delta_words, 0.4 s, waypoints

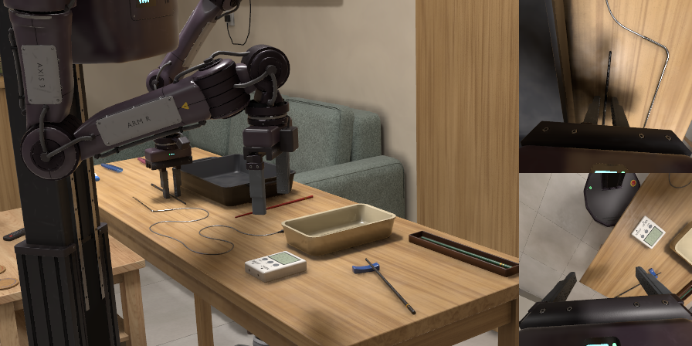R 0 350 1201, 0 100 0, 34 0 94, 110. L -257 535 1915, 0 100 0, -87 0 -49, 20. Base. Camera 1397, -1 25 97, 100 6 0

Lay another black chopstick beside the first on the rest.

R near 1 tipaway 0 L right 0 tipaway 0 close 20 B500500500
